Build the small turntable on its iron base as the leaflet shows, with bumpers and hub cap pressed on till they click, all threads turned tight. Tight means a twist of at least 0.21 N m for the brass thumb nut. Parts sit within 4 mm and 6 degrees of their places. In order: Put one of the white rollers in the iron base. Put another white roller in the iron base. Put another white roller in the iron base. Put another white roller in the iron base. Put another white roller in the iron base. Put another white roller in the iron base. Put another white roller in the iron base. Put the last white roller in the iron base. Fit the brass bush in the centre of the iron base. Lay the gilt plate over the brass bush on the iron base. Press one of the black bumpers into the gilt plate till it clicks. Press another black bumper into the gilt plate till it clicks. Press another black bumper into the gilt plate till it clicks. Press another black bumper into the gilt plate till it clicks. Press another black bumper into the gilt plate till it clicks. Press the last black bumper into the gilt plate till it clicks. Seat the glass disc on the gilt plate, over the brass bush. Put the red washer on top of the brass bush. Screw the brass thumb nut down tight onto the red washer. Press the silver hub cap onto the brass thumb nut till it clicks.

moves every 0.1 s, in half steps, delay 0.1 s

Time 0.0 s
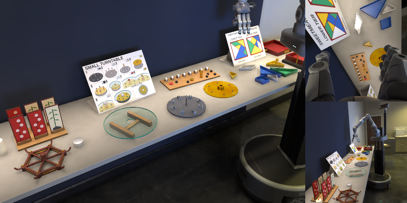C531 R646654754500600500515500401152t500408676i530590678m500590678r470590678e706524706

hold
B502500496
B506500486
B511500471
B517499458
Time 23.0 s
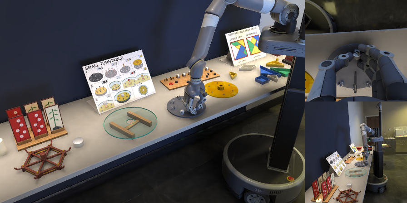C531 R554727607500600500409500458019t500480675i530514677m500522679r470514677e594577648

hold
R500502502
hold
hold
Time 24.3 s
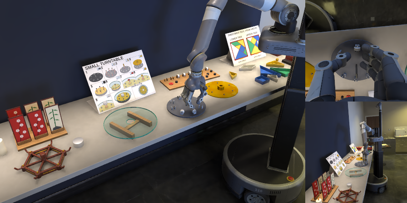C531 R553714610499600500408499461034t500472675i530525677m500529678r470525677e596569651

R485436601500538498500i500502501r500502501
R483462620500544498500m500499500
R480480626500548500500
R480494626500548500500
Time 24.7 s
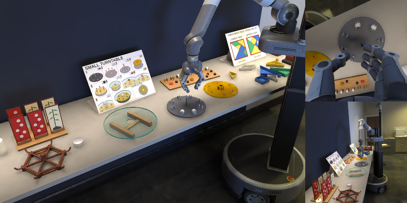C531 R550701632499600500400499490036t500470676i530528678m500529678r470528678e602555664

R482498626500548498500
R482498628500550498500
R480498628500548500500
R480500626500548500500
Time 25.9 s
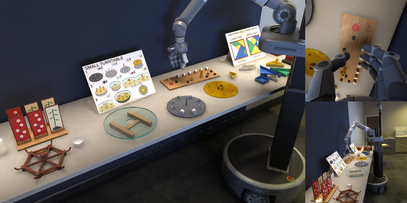C531 R539706714500600500446500584035t500470676i530528678m500528678r470528678e604562701

R496566540502516502500
R499556515
R498540502
R498520500
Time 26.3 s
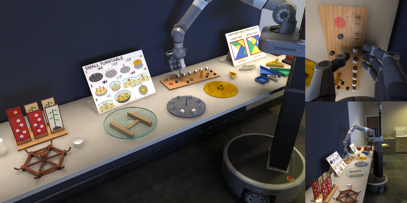C531 R538719722500600500455500589035t500470676i530528678m500528678r470528678e600574706

hold
hold
hold
R502514498
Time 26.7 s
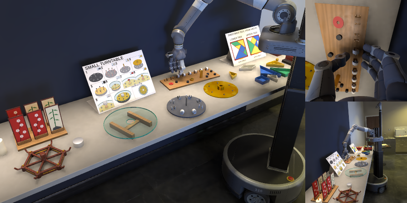C531 R537721722500600501455499589035t500470676i530528678m500528678r470528678e599576706

R502528498498502500500
R502534500
R502530500
R500520500
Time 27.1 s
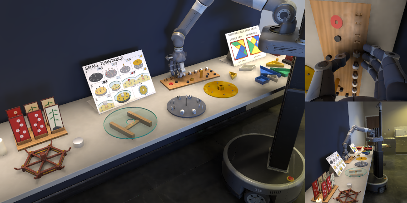C531 R538726722500600500456500590035t500470676i530528678m500528678r470528678e598580707

R500512500
R500506500
hold
hold
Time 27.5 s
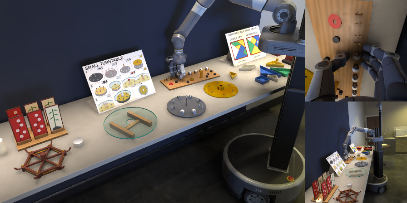C531 R538729722500600500456500590035t500470676i530528678m500528678r470528678e598582707

Rt500505500i500496500m500496500r500496500
Ri500490500m500489500r500490500
Rt500506500i500495500m500494500r500495500
Rt500506500i500495500m500495500r500495500
Rt500505500i500496500m500500499r500496500
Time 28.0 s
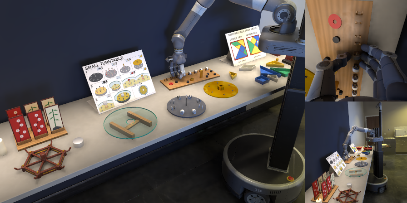C531 R538729722500600500456500590025t500474676i530522678m500522678r470522678e598582707

Rt500501500i500499500m500498500r500499500
Rt500503498i500499499m500497499r500499499
Rt500506497i500498498m500494498r500498498
R500496500t500508497i500496499m500494498r500496499
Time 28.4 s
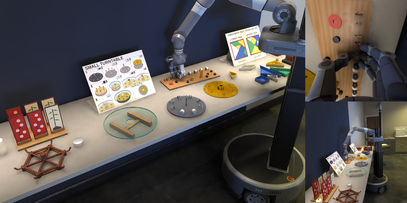C531 R538729722500600500456500590021t500477676i530519678m500522678r470519678e598582707

R500476500i500497499m500494498r500497499
R499452494m500493498
R497434466t500506498i500498500m500492498r500498500
R493430432m500491498
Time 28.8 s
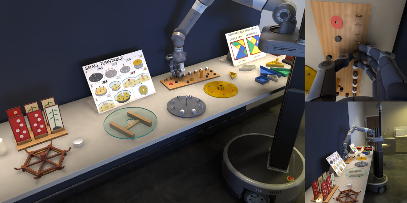C531 R538724722499600500456500590019t500480675i530516677m500522678r470516677e599578706

R487446405
R486470389e494472438
R485486385500502498500e490486437
R485494385e487494433
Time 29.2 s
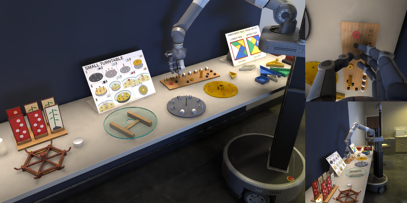C531 R535712702499600500456500590019t500480675i530515677m500522679r470515677e599567694

R485498381e486500429
R485500381e488504429
R485500383e490506431
R485500383500502500500i500499500m500490497r500499500e492510430
